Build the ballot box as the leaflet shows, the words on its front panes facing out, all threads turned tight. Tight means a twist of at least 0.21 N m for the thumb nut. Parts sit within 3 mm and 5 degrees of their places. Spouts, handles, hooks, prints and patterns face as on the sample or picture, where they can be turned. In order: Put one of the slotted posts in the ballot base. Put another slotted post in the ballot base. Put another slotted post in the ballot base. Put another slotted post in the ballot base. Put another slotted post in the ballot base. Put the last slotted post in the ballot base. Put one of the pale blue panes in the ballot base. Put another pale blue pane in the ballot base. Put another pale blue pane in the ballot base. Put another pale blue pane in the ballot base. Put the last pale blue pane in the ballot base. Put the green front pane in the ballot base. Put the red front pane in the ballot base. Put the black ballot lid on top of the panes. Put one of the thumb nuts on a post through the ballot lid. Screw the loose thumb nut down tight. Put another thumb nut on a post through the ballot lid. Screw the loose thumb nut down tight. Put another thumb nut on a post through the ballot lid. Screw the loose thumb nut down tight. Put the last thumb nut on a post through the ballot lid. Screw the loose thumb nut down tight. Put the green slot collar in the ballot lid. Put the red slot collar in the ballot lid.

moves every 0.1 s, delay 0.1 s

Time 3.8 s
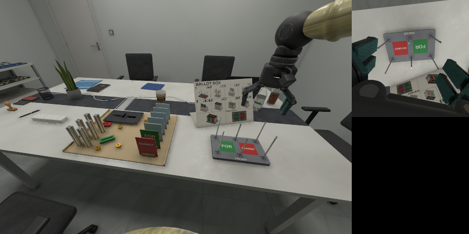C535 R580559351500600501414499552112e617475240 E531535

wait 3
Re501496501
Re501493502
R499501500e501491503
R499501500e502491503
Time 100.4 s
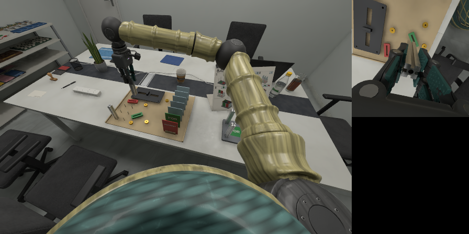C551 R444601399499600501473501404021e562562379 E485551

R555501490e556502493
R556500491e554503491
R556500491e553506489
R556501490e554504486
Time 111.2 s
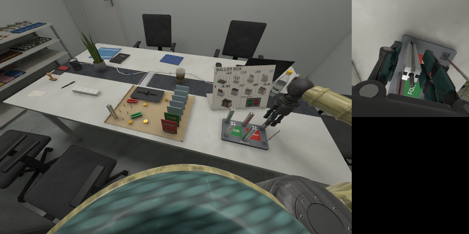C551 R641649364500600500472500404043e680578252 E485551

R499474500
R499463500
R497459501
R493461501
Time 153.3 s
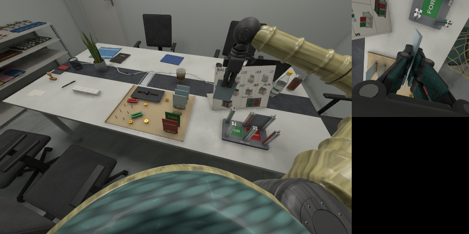C551 R572599384500600501472501404003e666567313 E485551

R553499485501500499500
R550499486
R546501488
R536507491
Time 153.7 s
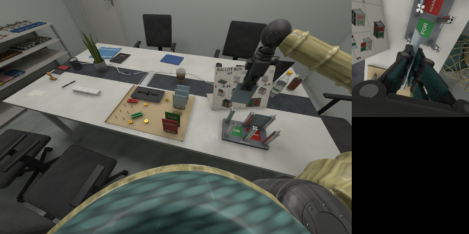C551 R595599378501600502472502404003e675572293 E485551

R524514493
R512515496
R504513498
R500507499
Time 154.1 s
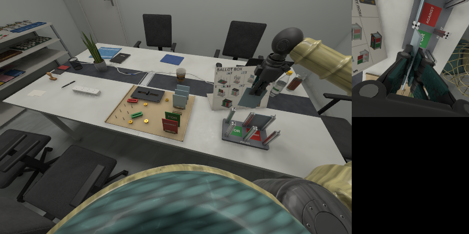C551 R602605376501600502472502404003e677574286 E485551

R499502500
hold
hold
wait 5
R498505499500500501500
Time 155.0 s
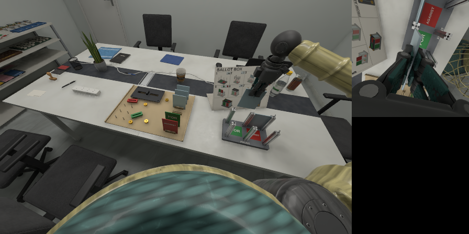C551 R602606376501600502472502404003e677574286 E485551

R498511499
R498514500
R499514500
R499513500
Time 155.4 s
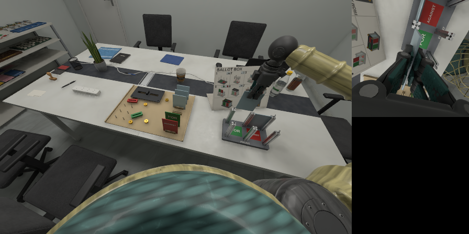C551 R602612376501600502472502404003e678574285 E485551

R499510500
hold
R499503499500500500500
hold
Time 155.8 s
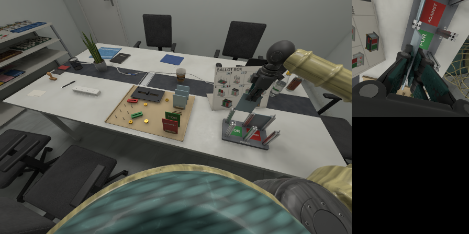C551 R602614376500600503472502404003e678575284 E485551

R499503500
hold
R500503500
hold
R501503501
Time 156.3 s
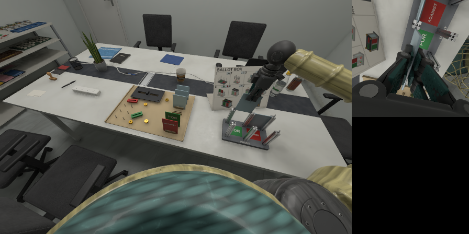C551 R602614376499600503472502404003e678575283 E485551

hold
hold
hold
R500503499
hold
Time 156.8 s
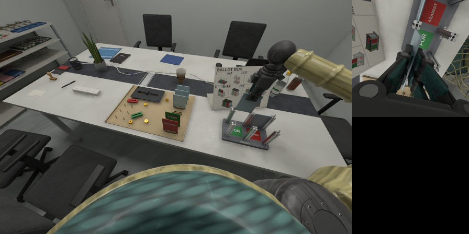C551 R602614376499600502472502404003e678575283 E485551

R501503500
R501502500
hold
hold
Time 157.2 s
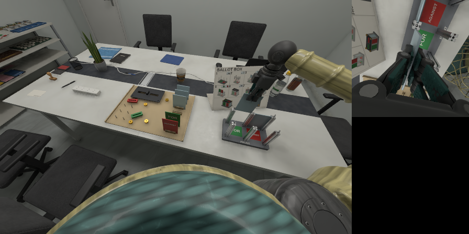C551 R602614376499600503472502404003e678575283 E485551

R499500500
R499498500
R498495500
R497494500
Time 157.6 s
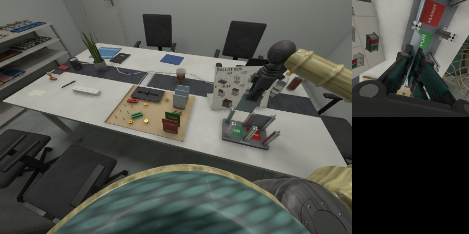C551 R602613376500600502472502404003e678574284 E485551

R497495499
hold
R500499500
hold
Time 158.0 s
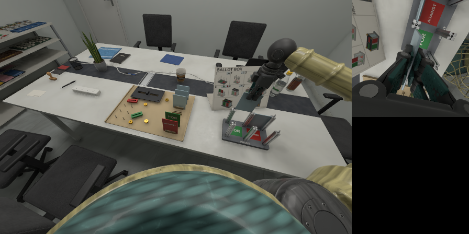C551 R602612376500600502472502404003e678574284 E485551

hold
hold
R499502500500500499500
R500504500
R500505500499500499500
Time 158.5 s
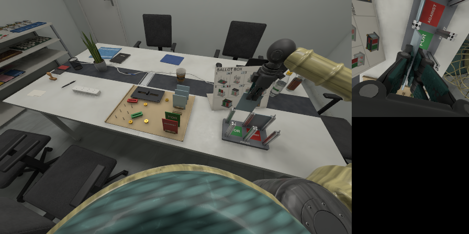C551 R602613376501600502472502404003e678574284 E485551

R500504499
R499502499500500500500
hold
hold
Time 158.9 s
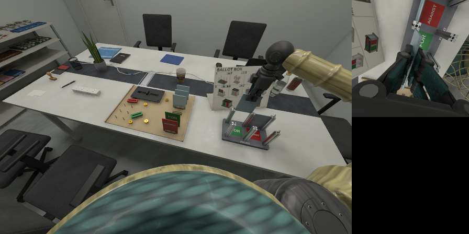C551 R602614376501600502472502404003e678574284 E485551

R499500500
hold
hold
R500504500
R500510500
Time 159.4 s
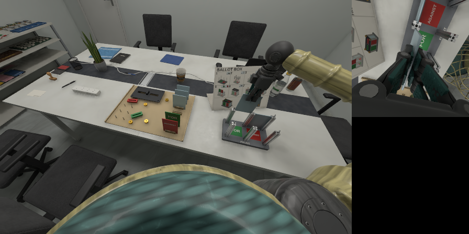C551 R602615376501600502472502404003e678575284 E485551

R499519499
R499525499
R500526500
R499527500
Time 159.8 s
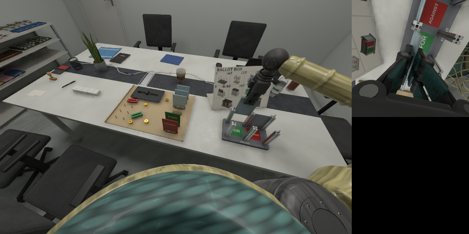C551 R602624376501600501472502404003e678575284 E485551

R499527500
R499527499
R500527499
R500526499
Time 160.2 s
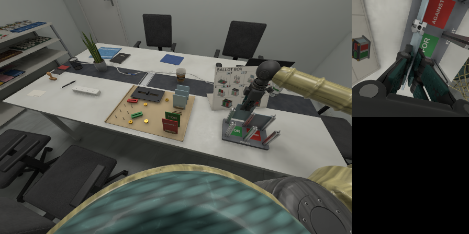C551 R602636376501600501472502404003e678576283 E485551

R500520500
R499514500
R499509499
R499507500
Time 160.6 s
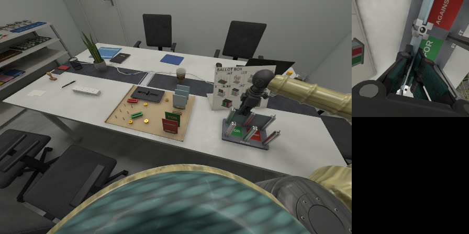C551 R602645376501600501472502404003e678576284 E485551

hold
hold
hold
R500500499500500500522
